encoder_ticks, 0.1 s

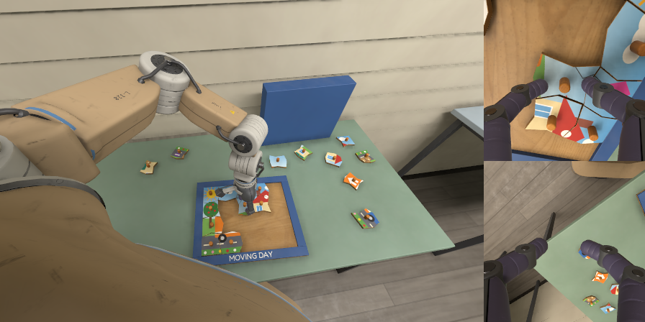R joints 144 40 -124 124 -71 34 77, 320 -291 326, 0 0 -100, 0 100 0, 33, tips 0 -25 146, 0 25 146. L joints 83 21 -114 102 -66 -13 45, 332 181 37, 0 1 -100, 57 82 1, 34, tips 0 26 146, 0 -25 147. Torso joints 505. Base. Head 31 52. Camera 86 39 628, 53 33 -78, 52 -85 0
3692,2509,632,3461,1239,2430,2927,33,0,-25,146,0,25,146,2996,2282,756,3205,1299,1902,2563,34,0,26,146,0,-25,147,505,0,0,2048,2406,2634

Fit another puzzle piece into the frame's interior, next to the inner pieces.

3692,2509,632,3462,1239,2430,2928,34,0,-25,146,0,25,147,3021,2303,771,3241,1279,1918,2585,34,0,27,146,0,-26,147,505,0,0,2048,2405,2634
